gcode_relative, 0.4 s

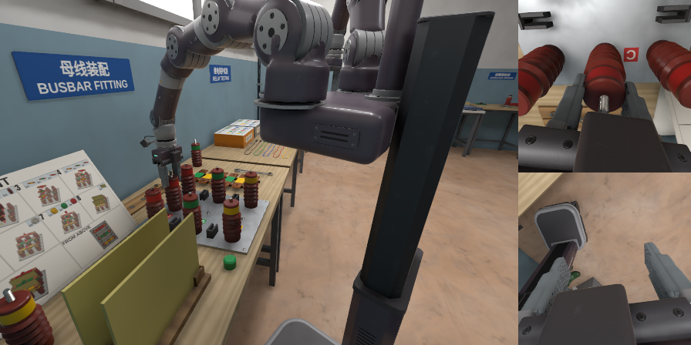R 283 -470 1282, 0 0 -100, 0 -100 0, 94. L 564 162 982, 0 0 -100, -21 98 0, 47. Base. Camera -187 573 1351, 59 -71 -39, -77 -64 1

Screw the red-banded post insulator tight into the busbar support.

T2 G91 G1 X0.0 Y0.0 Z0.0 A0.0 B0.0 C3.1 S61.6
